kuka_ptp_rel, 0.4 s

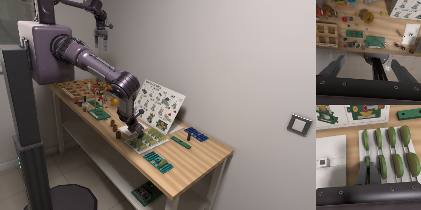R joints 51 67 -109 105 6 -37 94, 455 -300 37, 62 -1 -79, -1 -100 0, 6. L joints 156 32 -135 107 -75 49 149, 444 198 494, 0 0 -100, 0 -100 0, 110. Torso joints 932. Base. Camera -267 -1113 721, 66 64 -40, 72 -68 10

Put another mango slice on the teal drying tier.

R: PTP_REL {A1 2.12, A2 4.79, A3 2.50, A4 6.33, A5 -4.89, A6 -1.58, A7 0.64}
R: GRIP(7.4)
L: PTP_REL {A1 0.04, A2 0.05, A3 0.01, A4 0.07, A5 -0.01, A6 -0.01, A7 0.03}
